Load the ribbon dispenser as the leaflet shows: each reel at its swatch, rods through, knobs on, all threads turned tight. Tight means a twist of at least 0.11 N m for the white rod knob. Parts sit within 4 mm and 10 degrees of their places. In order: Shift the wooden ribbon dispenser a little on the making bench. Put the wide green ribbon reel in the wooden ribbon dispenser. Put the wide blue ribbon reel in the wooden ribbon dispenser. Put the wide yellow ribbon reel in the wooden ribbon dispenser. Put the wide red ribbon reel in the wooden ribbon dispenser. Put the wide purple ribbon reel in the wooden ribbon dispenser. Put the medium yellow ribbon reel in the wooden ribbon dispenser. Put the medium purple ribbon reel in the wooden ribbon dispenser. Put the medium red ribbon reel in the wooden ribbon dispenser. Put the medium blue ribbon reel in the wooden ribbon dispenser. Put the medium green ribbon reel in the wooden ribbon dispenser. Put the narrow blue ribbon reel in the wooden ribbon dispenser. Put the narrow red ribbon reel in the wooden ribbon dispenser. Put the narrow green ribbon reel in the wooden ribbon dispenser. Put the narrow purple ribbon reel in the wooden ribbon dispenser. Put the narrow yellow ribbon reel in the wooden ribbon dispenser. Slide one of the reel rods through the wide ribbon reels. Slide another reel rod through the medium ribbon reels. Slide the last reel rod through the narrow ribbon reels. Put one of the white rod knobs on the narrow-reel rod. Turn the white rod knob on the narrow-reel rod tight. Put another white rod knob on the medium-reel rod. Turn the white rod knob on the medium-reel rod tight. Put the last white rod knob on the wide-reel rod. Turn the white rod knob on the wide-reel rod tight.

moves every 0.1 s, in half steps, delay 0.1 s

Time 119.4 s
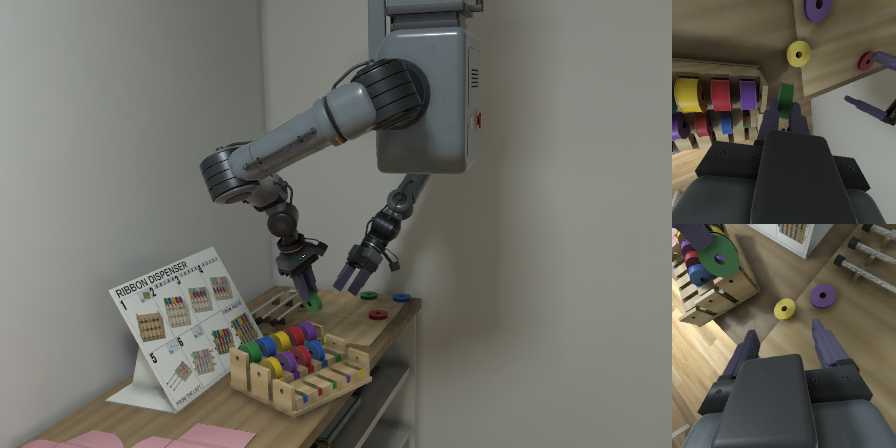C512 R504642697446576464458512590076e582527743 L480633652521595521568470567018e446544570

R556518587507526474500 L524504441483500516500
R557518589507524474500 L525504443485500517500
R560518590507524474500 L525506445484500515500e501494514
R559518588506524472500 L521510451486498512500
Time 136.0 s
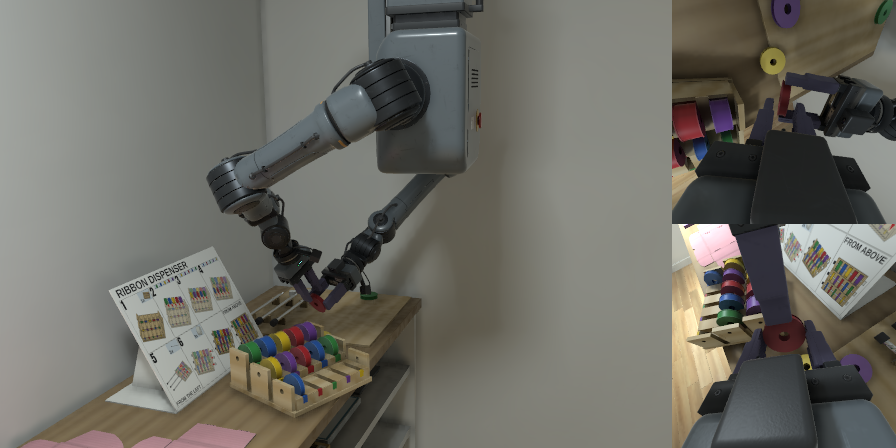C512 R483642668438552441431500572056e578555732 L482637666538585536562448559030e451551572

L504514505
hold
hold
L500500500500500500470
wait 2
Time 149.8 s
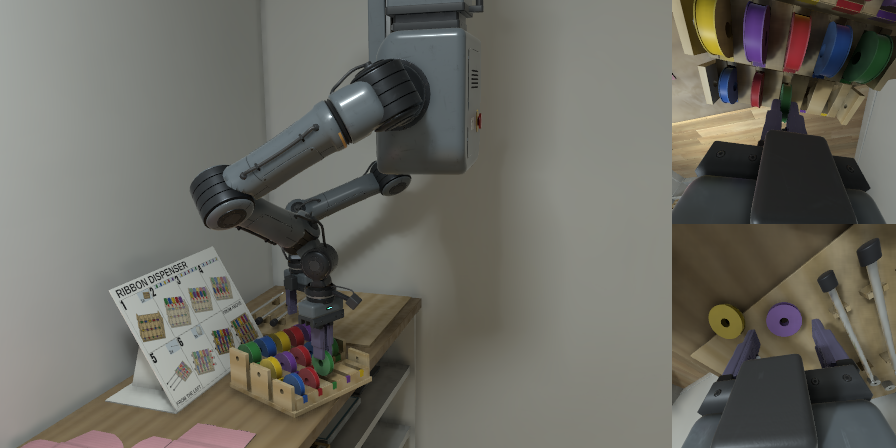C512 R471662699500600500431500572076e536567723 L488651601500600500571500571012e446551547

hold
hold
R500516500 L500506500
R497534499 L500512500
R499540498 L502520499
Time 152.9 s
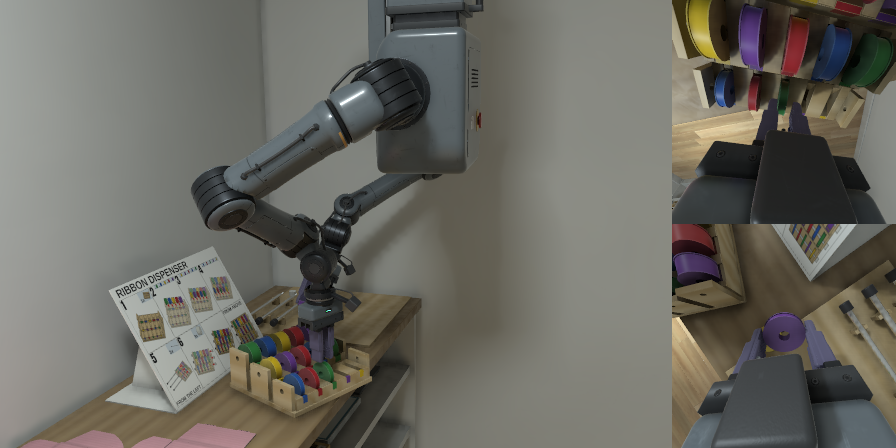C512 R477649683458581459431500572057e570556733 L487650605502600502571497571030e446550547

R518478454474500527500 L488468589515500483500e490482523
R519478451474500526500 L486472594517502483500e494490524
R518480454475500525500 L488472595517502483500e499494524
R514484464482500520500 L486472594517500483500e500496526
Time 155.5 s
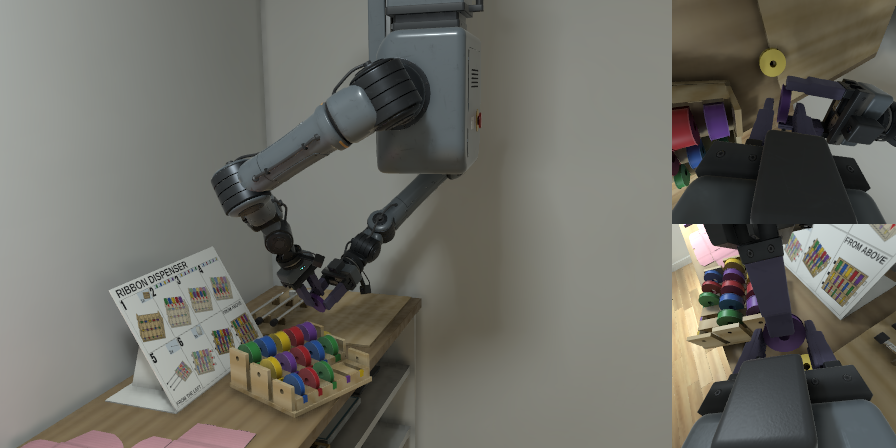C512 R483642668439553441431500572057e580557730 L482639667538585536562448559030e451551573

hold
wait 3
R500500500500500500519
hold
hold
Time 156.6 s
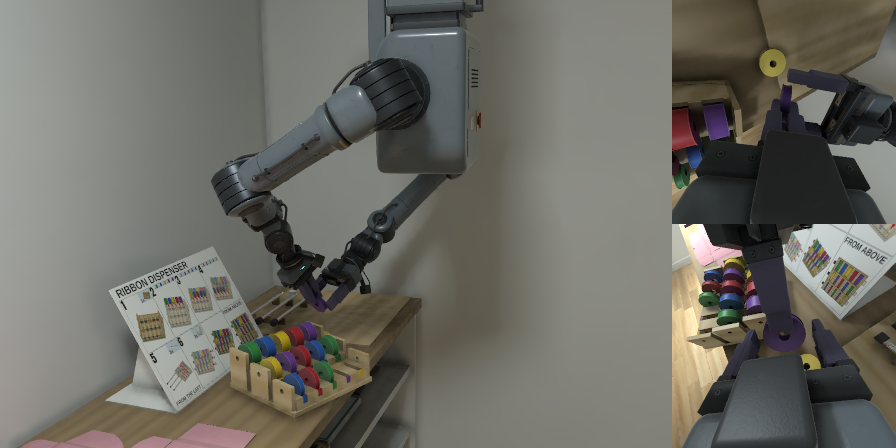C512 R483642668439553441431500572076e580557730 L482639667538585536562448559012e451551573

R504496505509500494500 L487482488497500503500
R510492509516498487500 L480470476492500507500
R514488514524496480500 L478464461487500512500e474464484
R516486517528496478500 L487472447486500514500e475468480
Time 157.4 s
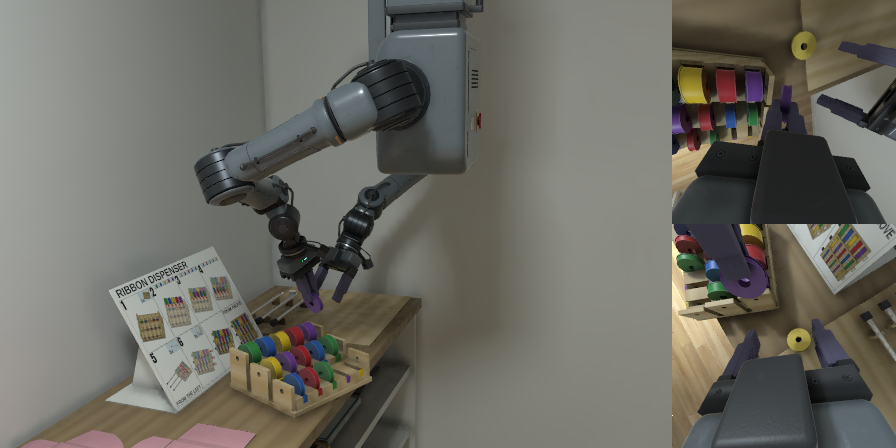C512 R488640673459583462428495569076e575551736 L482633646523595522568468566012e445545564

R497520508529496476500 L529516422486500514500
R495526504530496477500 L530516419486500514500e498502484
R493528505530496477500 L530514419486500514500e500500489
R493528505529496476500 L526514421486498514500e501504493
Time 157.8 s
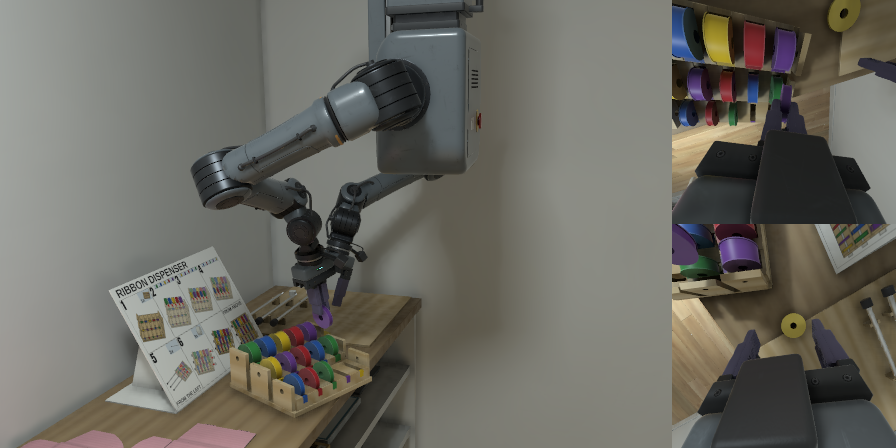C512 R487645674475595481425493565076e564560731 L489636628512599512570483569012e444545559

R493528503529496476500e416548462 L526516421486498514500
R493530503529498476500e409544457 L527518427486500512500
R493528505529498476500e400532454 L523524439487500512500
R493526503527496476500e398520459 L517530457490500508500
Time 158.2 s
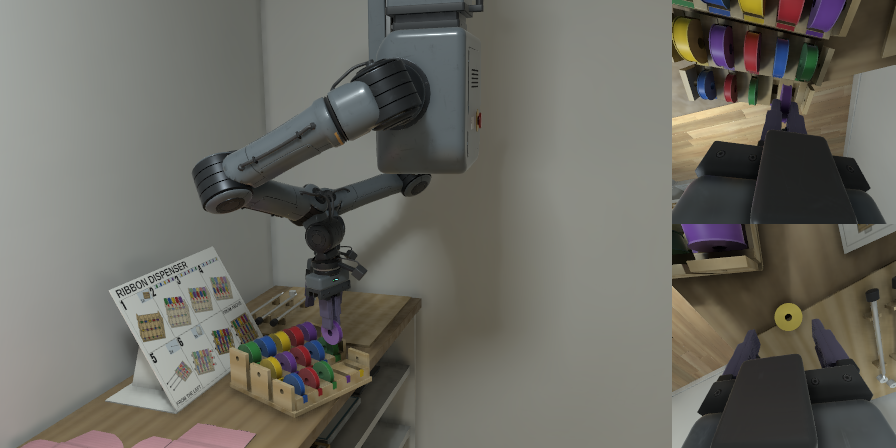C512 R485651675492600502422493562076e545569723 L494641612502600502571497571012e446548559

R492522501524496480500e390494473 L507536475
R496522500520498481500e379466484 L503538490
R497526508519498484500e396464483 L503534497500500500500
R497534510516498487500e429482474 L501530497
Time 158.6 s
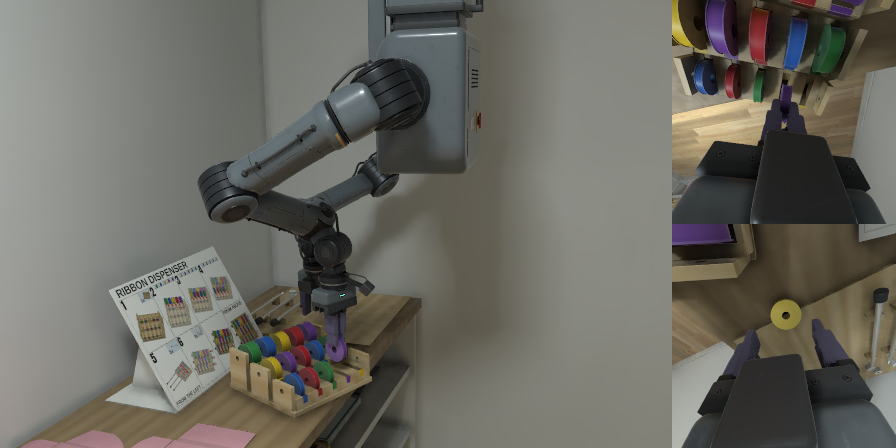C512 R484656676505598519419493559076e522565718 L495648609501600500571500571012e448552559

R501536504510500492500e461494479 L502520499
R501530502e481498490 L500508500
R501516504e491496499
R502506499e492494501
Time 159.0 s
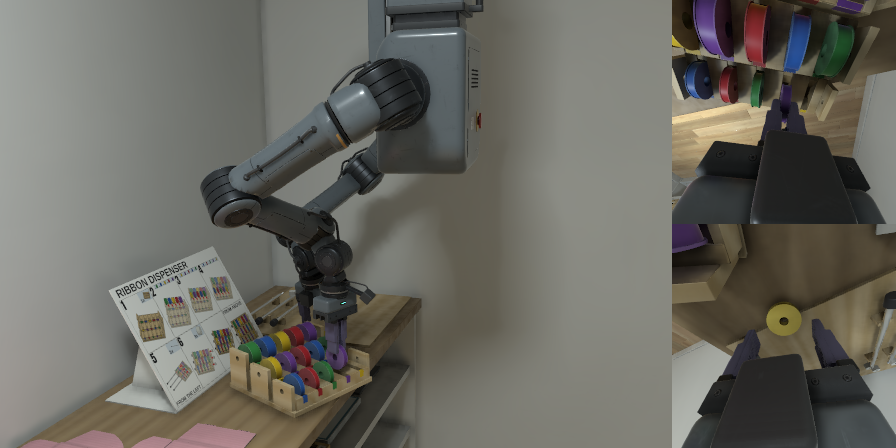C512 R484662677509597523419493559076e516564715 L495651609501600500571499571012e448553558

R499502498e494494500
hold
hold
hold
R501516504 L500506500
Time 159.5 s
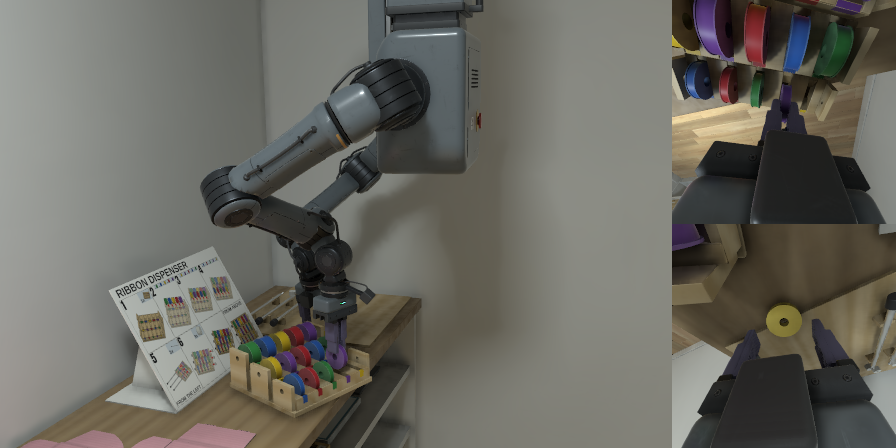C512 R484662677509597523419493559076e516563715 L495651609501600500571499571012e448553558

R501532508498500501500 L501512502
R504538509 L501522502
R503534507500500500460 L501528502
R502526506500500500460 L500526500
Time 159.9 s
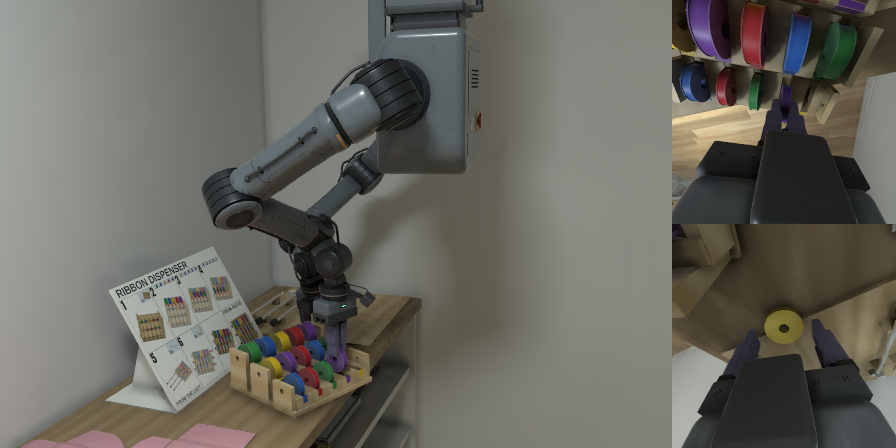C512 R484669679509597522419494559076e517565715 L495655609501600500571500571012e450555558

R501516504501500502460 L499520498
L500510500
hold
L500500500
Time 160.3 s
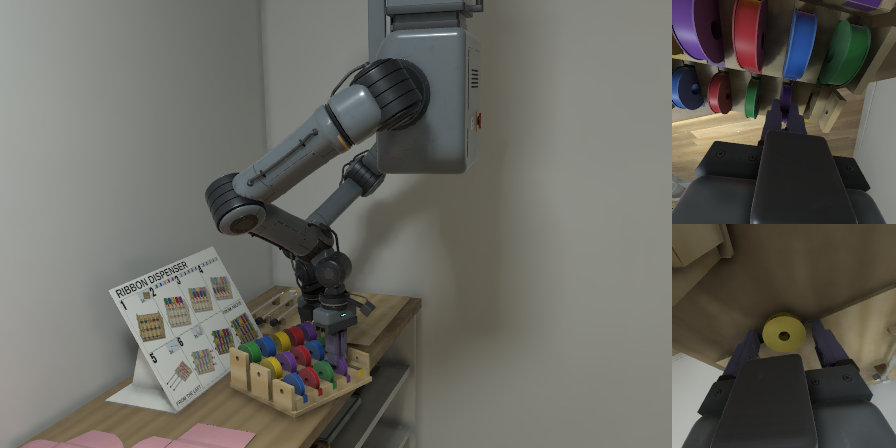C512 R485672679508597523419493559076e518565714 L495658609501600500571500571012e451557558

hold
R500500500500500500460
R500500500500500500460
R500500500500500500490
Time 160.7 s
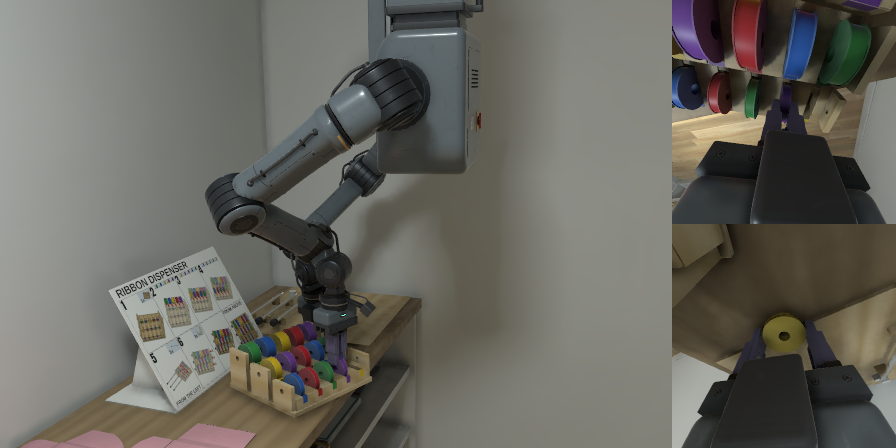C512 R485672679508597523419493559057e518565714 L495658609501600500571499571012e451557558

R500500500500500500490
R500500500500500500490
hold
R499490496498500501500 L500500500500500500510
R497470493496500501500 L500500500500500500508
R497460493490500508500
R498464494479502517500
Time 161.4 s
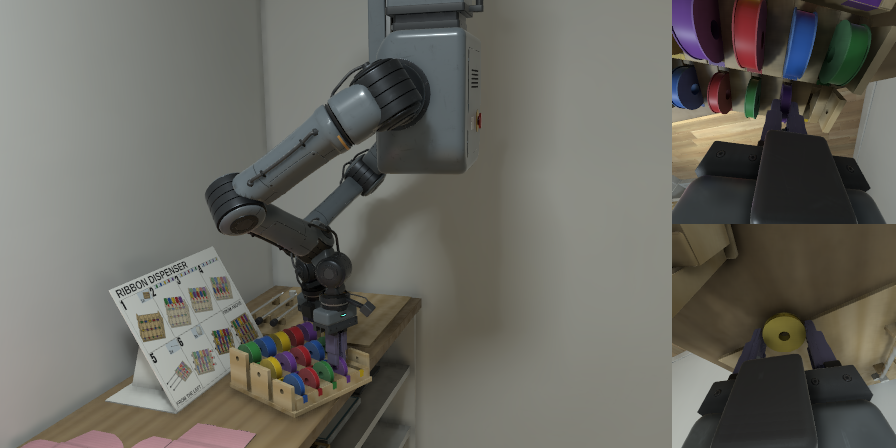C512 R484667678506598520419493559057e519563718 L495658609501600500571499571013e451557558

R500472496471504520500
R499472496470504523500
R498472494469504525500
R500472494469504525500
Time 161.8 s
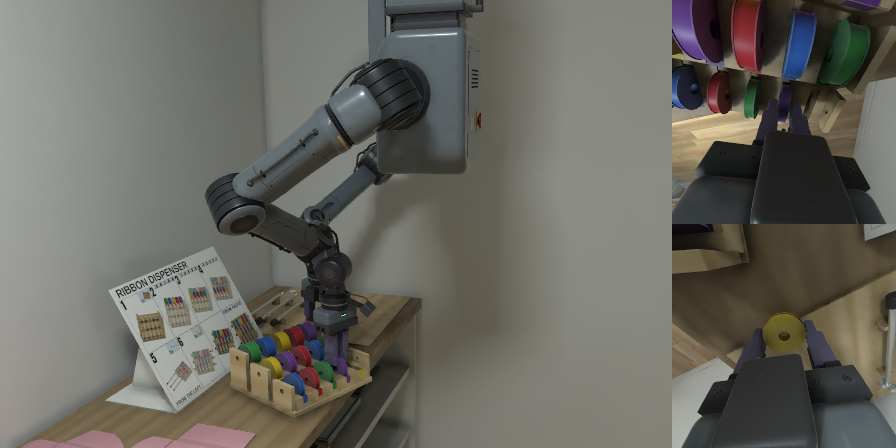C512 R484661677491600501422493562057e534556731 L495658609501600500571499571020e451557558

R499472492469502525500 L501490502
R497474488469502525500 L500470500
R497474488469504525500 L495454515503500497510
R499474486469504525500 L488450539508500493500
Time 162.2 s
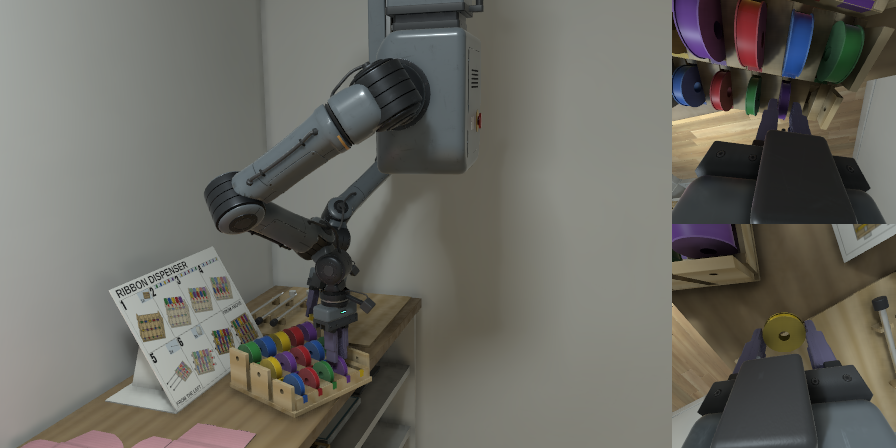C512 R484655675473594479425493566057e549550738 L496654610501600501571499570020e449554557

R499476486469504525500 L478454565512500487500e483468505
R499476486469504525500 L476462585517500483500e485472506
R499476487469502525500 L471466595519502482500e490480506
R501476487469502525500 L470468598520502479500e493486509
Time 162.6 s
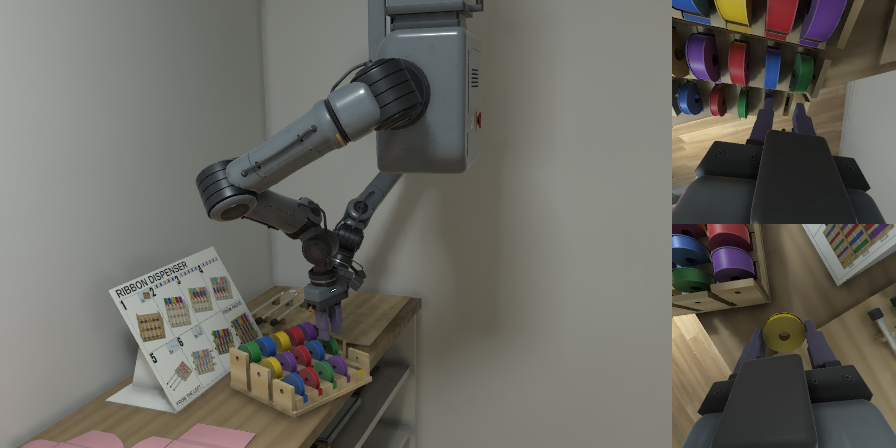C512 R483649672456581460428495569057e558546741 L491644625511599511570484570030e446549559

R499476486469504525500 L470468598520502479500
R498476484468504523500 L469468596520500479500
R499478487474504521500 L472466597520500481500
R501482491481502516500 L471468595520500481500
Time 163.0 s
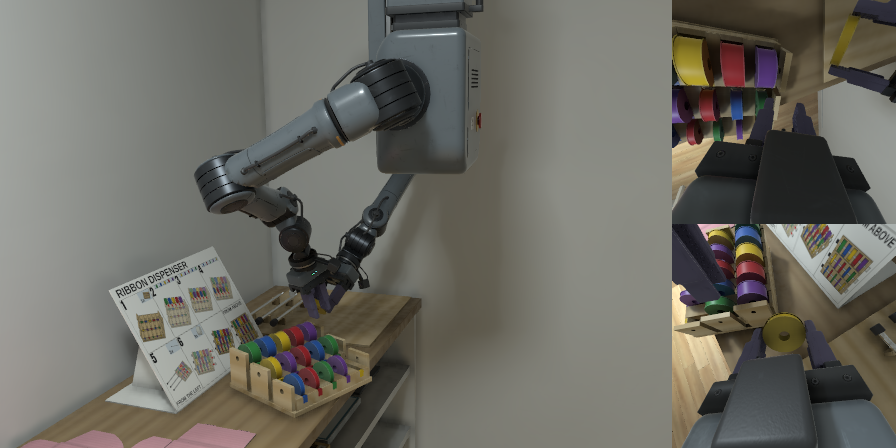C512 R483644669443561445430499572057e563546740 L484637646527593525567464565030e446547563

R500490494487502510500 L474472586519502482500e505494528
L481478566514502486500e505494528
L488486539510500492500e503496518
R502500499 Le501500504
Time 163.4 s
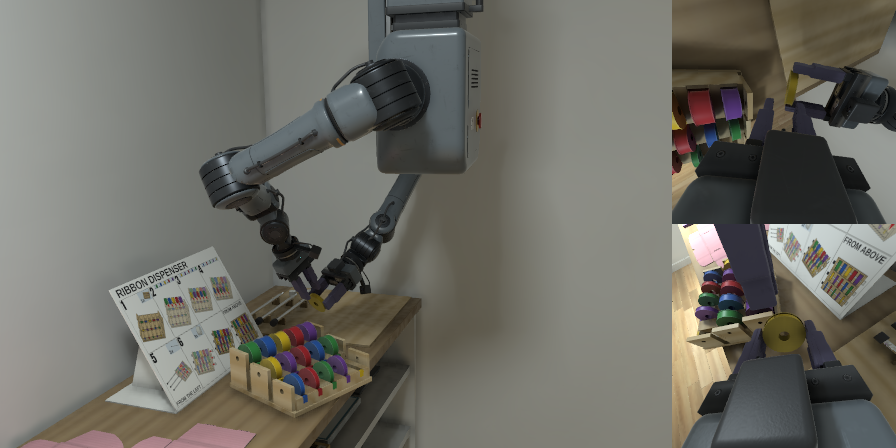C512 R483642668438552441431500573057e564547740 L479632663538586535562448559030e447546569

L499500503
L500500500
hold
hold
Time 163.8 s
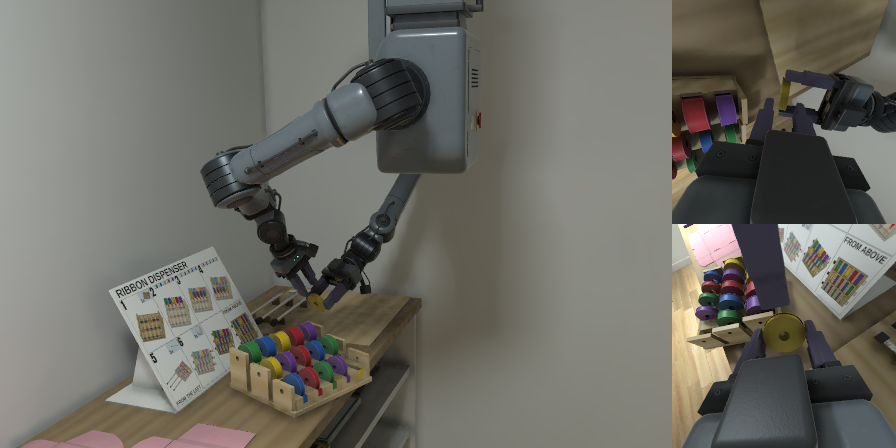C512 R483642668438553441431500572057e564547740 L479631664538585536562447559030e447546569

L509520507
L516536513
L519536514
L511526511
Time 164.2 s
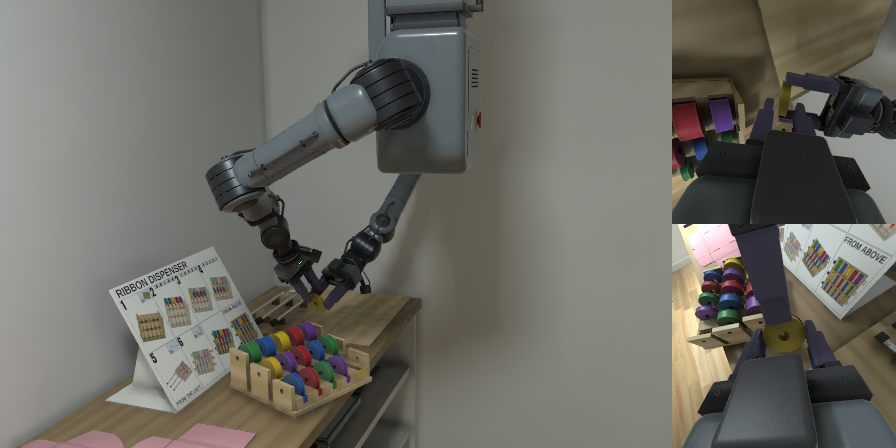C512 R483642668439553441431500572057e564547740 L482637666538585536562447559030e450550572

L504514505
hold
hold
L500498500500500500470
hold
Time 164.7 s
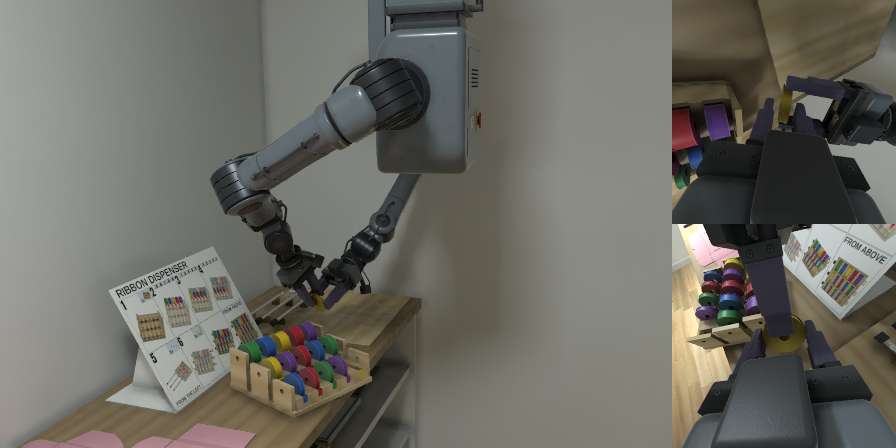C512 R483642668438553441431500572057e564547740 L482639667538585536561447559030e451551573

L500500500
hold
hold
hold
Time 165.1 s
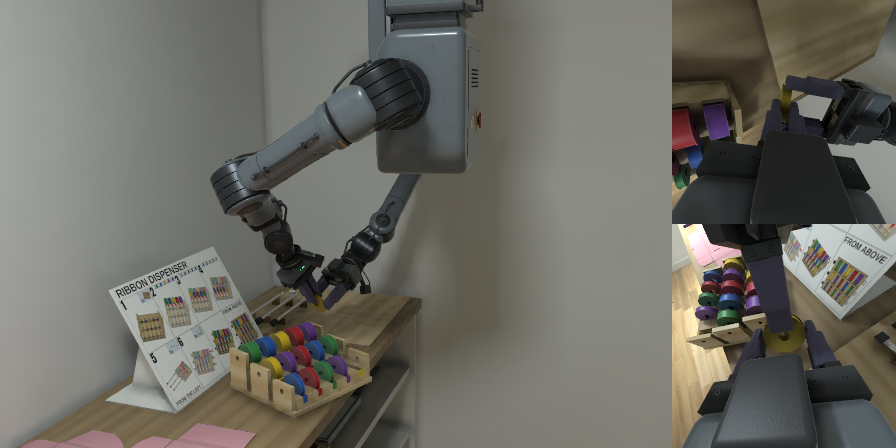C512 R483642668438553441431500573057e564547740 L482639667538585536561447559012e451551573

R500500500501500502519
hold
hold
hold
hold
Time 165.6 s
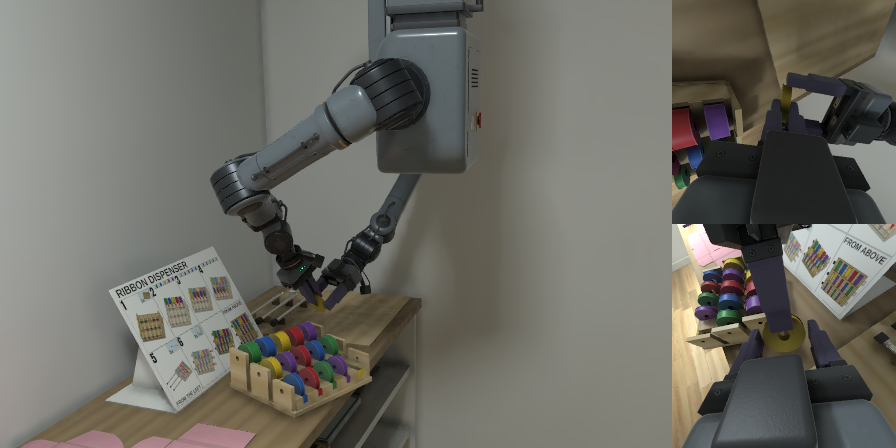C512 R483642667438552442431500573076e564547740 L482639667538585536561447559012e451551573

hold
R503498503 L500498500
R512490513503496497500 L493488494497500503500
R522480523507492495500 L485478484494500507500
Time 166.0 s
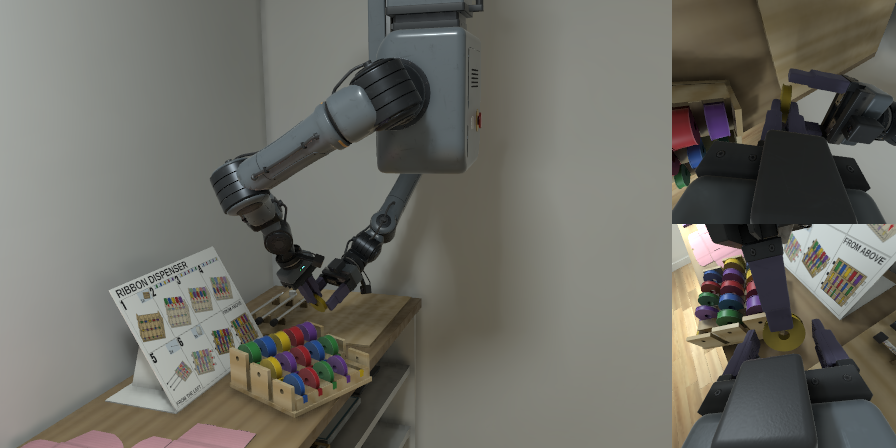C512 R484641669439554441430500572076e565546740 L482638666537586536562448559012e450550573

R526474543510490494500 L479468474491500510500
R523478562513486490500 L484466459487500512500
R501494577515484490500 L503480447486498512500e481474484
R476512585515484490460 L522498437484498515500
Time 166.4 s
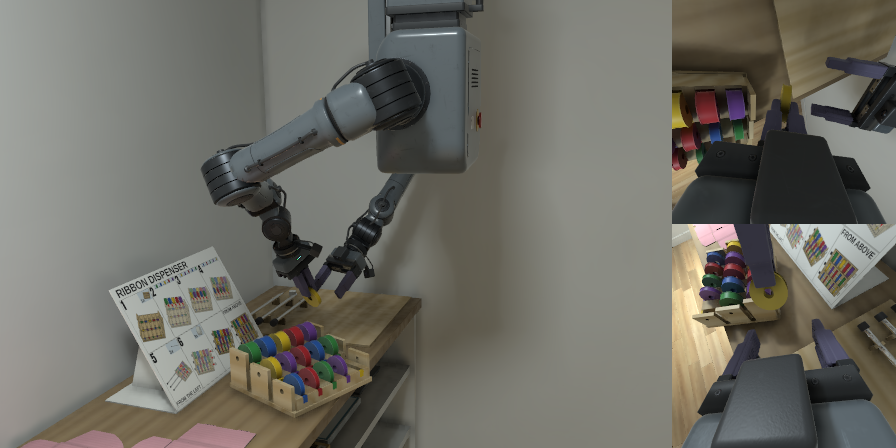C512 R488637681448563442424497565076e567535745 L479632658529591528565459564012e446544569

R465522585515484490460 L535510430484500515500
R462522588515484490460e458500504 L539514431486500514500
R460522589515486490500 L541516430486500514500
R460524589515486490465 L542514432484500515500
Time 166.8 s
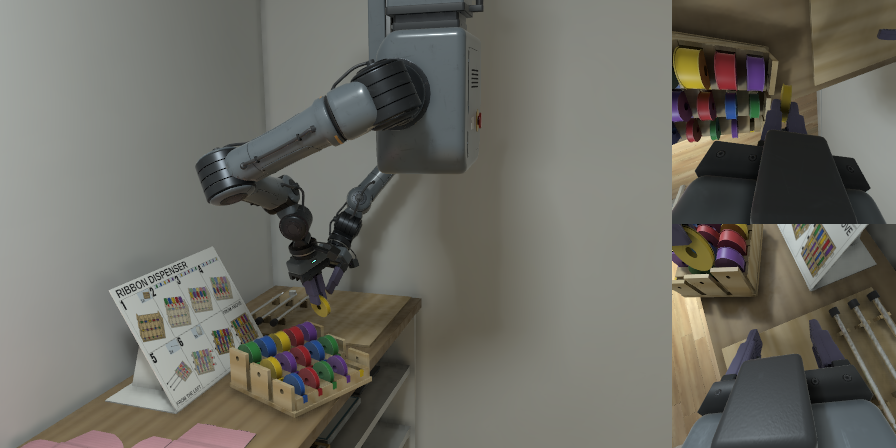C512 R479642701460573444417497555055e559535745 L488634642519596519569474567012e445545566

R464524588517484489500 L543516431484498515500
R462522588517484489500 L543516431486498514500e506508510
R464524588517484489500 L542514432486500514500
R463526586515484490500 L538516433486500512500
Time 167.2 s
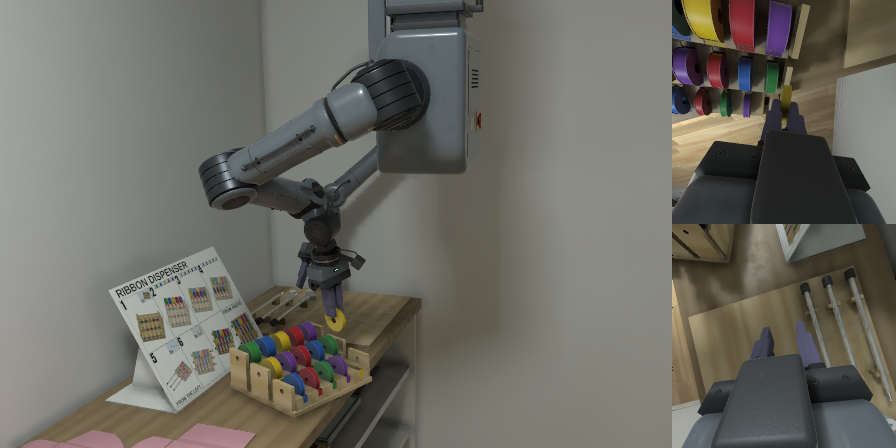C512 R472647720473582449410498544034e546538743 L497638627507599508571489570012e447547567

R464526583515486490500 L535524441487500512500
R467528574513488490500 L527530455489500511500
R478534552510492494500 L519540473
R488540529507496497500 L507548486496500501500
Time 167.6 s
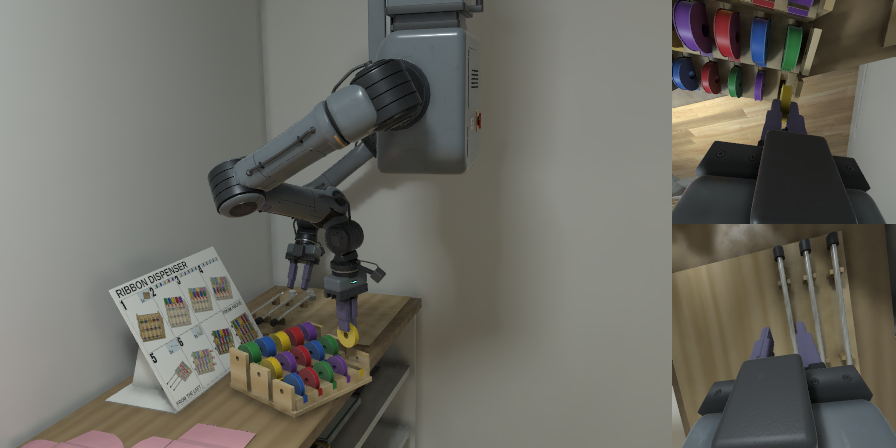C512 R464653736482587455407500536034e527542737 L503644617500600501571499571012e451552570

R497538510 L503542492
R499526503502498499500 L500528500
R501514502 L499514503
R500506500
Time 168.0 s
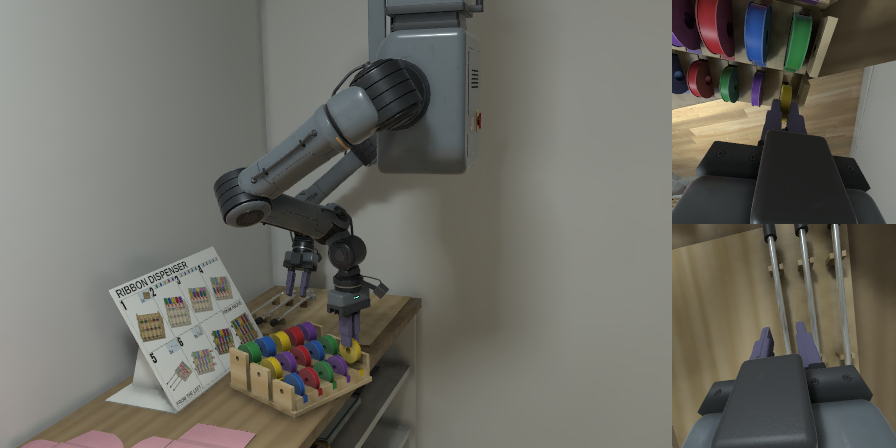C512 R464659737484588456406500534034e522546732 L503651617500600500571500571012e453556569

L500500500
hold
L500500500
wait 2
L501506502
L503512501
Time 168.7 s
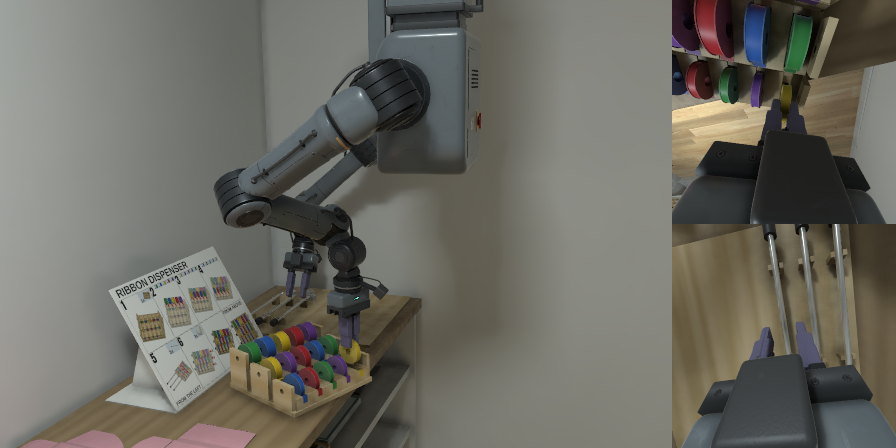C512 R464659737484588456406500535034e522547732 L503651617500600500571500571012e453556569

L503520501
L500528500
L500526500e512522487
L500520500e512522482
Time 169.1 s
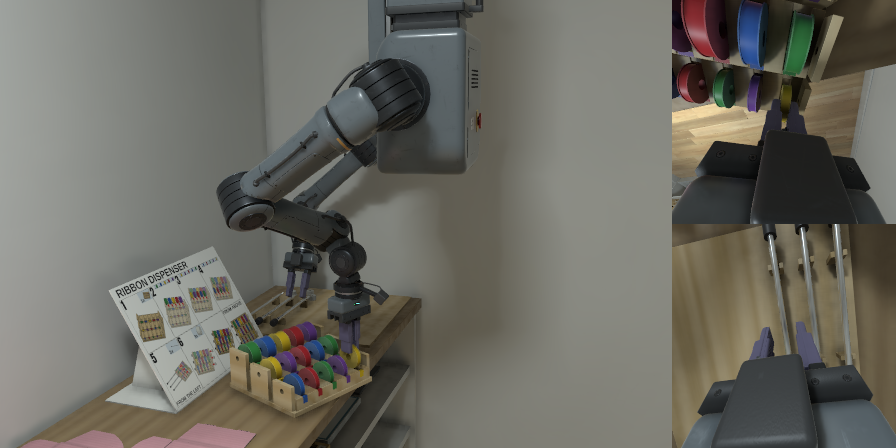C512 R464659737484588456406500535034e522547732 L503656617500600500571500571012e455559568

L502512499e508512488
L500504500
hold
hold
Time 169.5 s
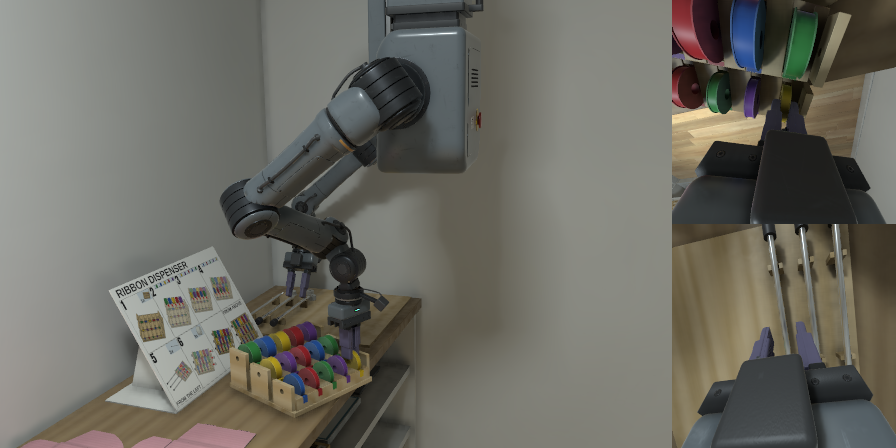C512 R464659737484588456406500535034e522546732 L503658617500600500571500571012e456561566

L500500500500500500510
L500500500500500500508
hold
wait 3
L500490500
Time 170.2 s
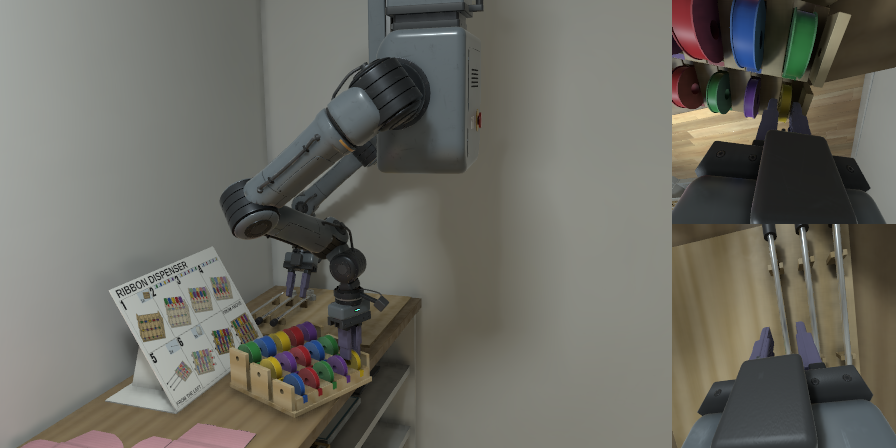C512 R464659737484588456406500535034e522546732 L503658617500600500571500571020e456561566

L500470500
L500444500
L500418500e475464514
L498414501e473452524
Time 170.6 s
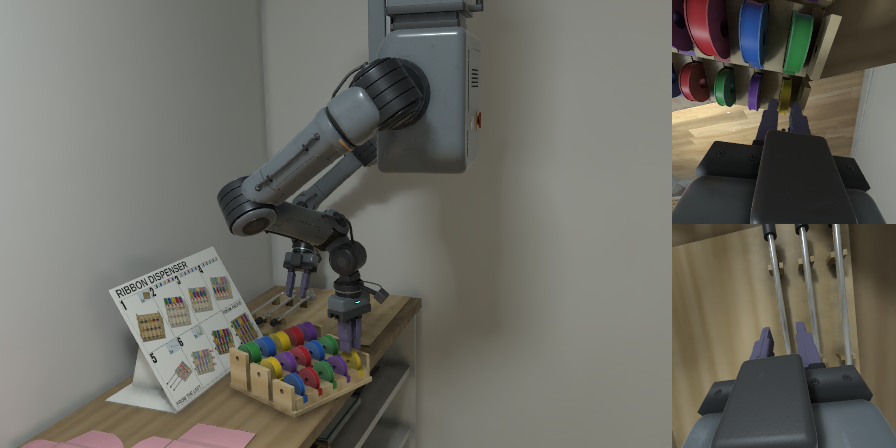C512 R464659737484588456406500535034e522546732 L503649617500600500571499571020e453556567

L498432501e488480509
L500460500e506514489
Le508518488
L500498500
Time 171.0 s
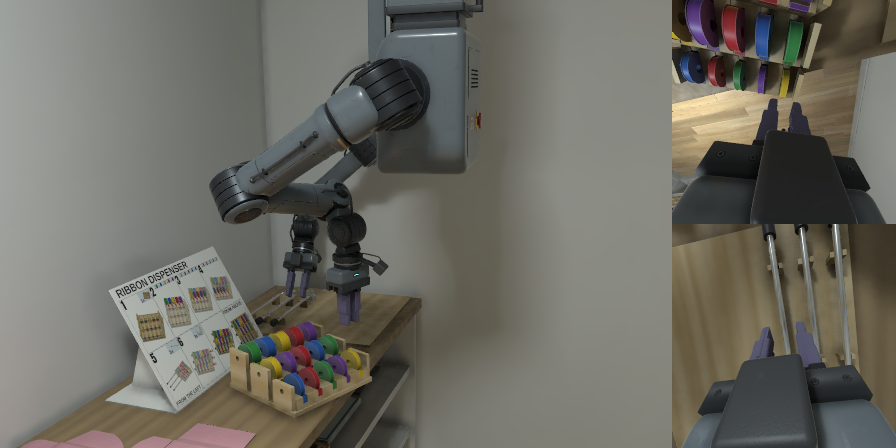C512 R464659737484588456406500535034e522546732 L503636617501600500571499571020e452555567

hold
hold
R503500501
R505500502500502500500 B500500502
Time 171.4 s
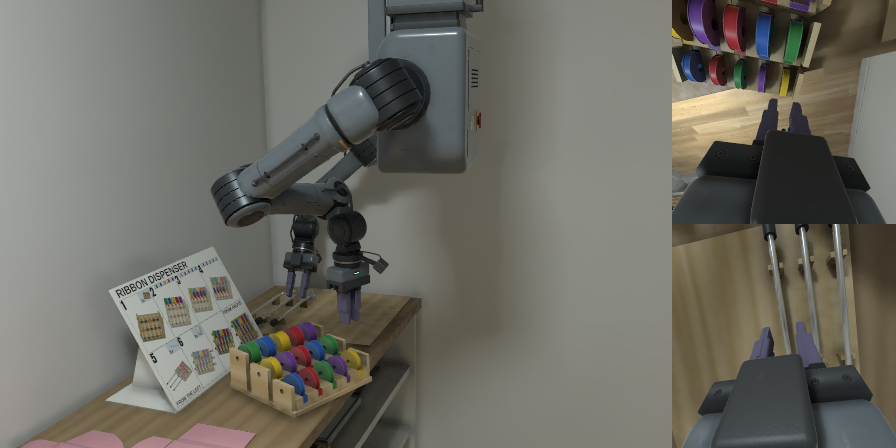C512 R464659737484588456406500534034e522546732 L503636617500600500571500571020e452555567

R510500504 B500500505
R516500507500504500500 B501499508
R521500509500504500500 B502499510
R526500511500504500500 B502499512
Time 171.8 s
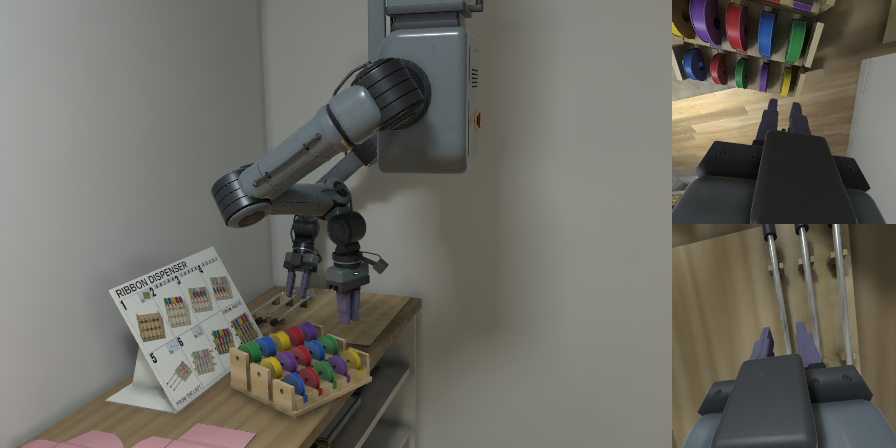C512 R464659737483588456406500535034e523546734 L503637616500600500569500572020e452555566

R530500510500506500500 B502498514
R535500512500508500500 B502498516
R536500516500508500500 B502498518
R538500515500508500500 B502498519
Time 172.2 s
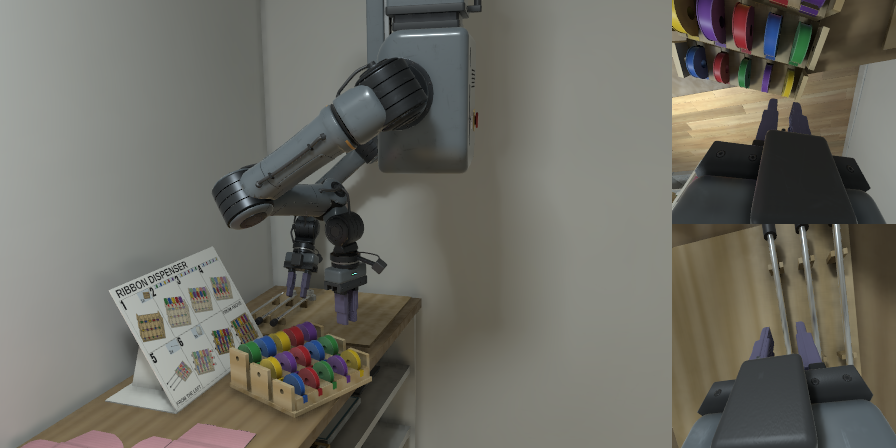C512 R464659737483588456406500535034e524544738 L501637615500600500566500575020e454555562

R543500515500508500500 B503497521
R547500520500508500500 B503497522
R546500518500508500500 B503497522
R548500517500508500500 B503498523
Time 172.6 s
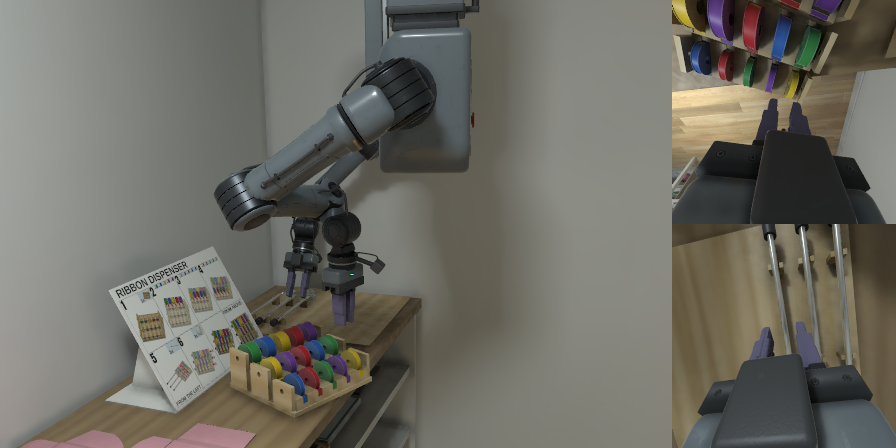C512 R465660737483588456406500535034e524542743 L500637614500600500561500580020e456555558

R548500517500510500500 B503498523
R546500518500510500500 B503497523
R546500518500508500500 B503497522
R544500519500508500500 B503497522
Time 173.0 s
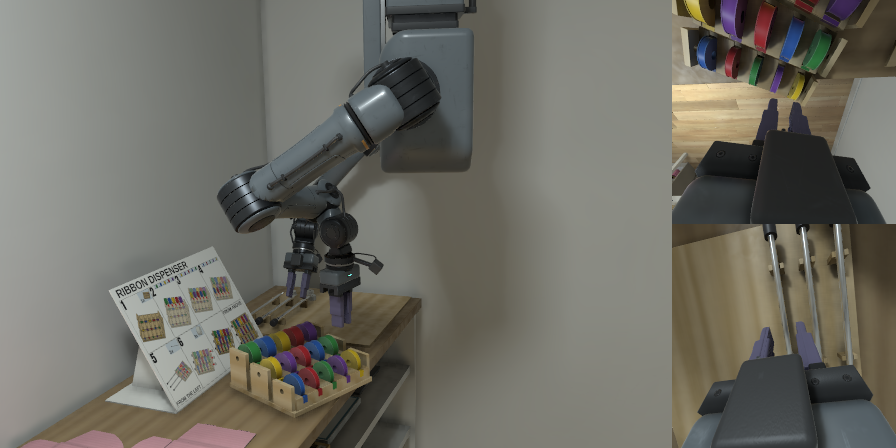C512 R464659737484589457406500535034e522539746 L498637612500600500555500584020e458555553

R543500515498508501500 B503497521
R541500516498508501500 B503498520
R538500515500508500500 B502498519
R535500512500506500500 B502498517
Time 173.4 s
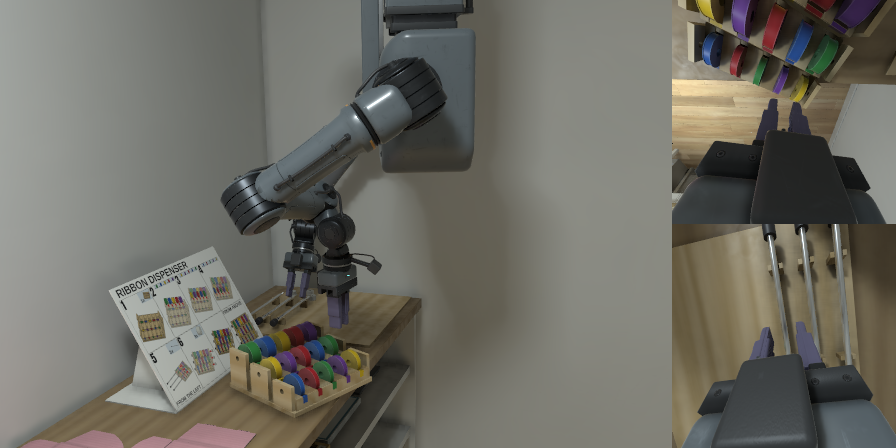C512 R464659737483588456406500535034e519536748 L497637610500600500550500587020e461555549

R531500513500506500500 B502498515
R524500512500506500500 B502498513
R520500507 B501499511
R517500506500502500500 B501499508
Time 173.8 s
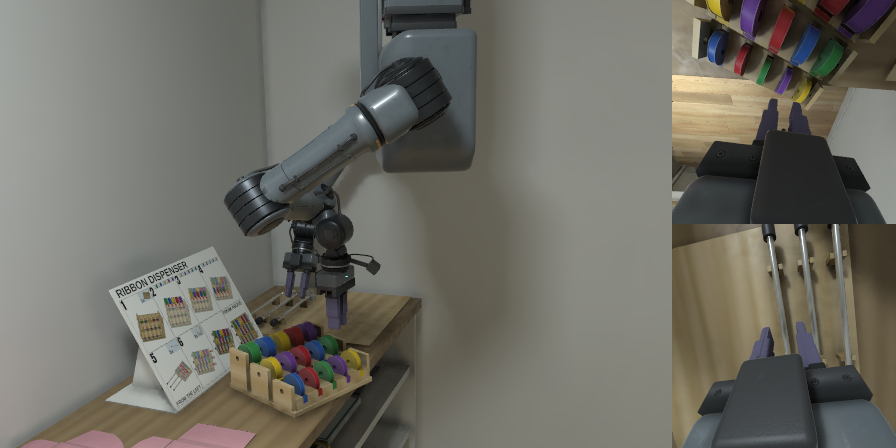C512 R464659737484588456406500534034e516534750 L496637609500600500546500589020e462555546

R512500504500502500500 B501499505
R506500504500502500500 B501500503
hold
hold
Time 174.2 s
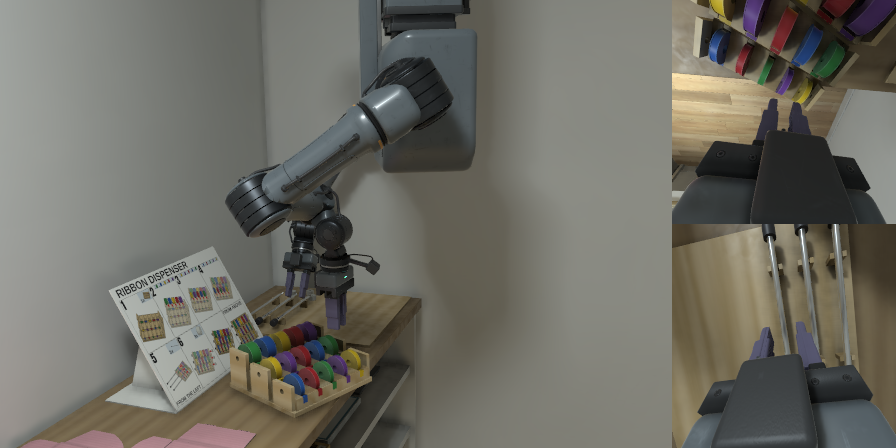C512 R464659737484588456406500534034e515533750 L496637608500600500545500589020e463555545

hold
R503506503498500501500
R506514504494500502500
R505524502
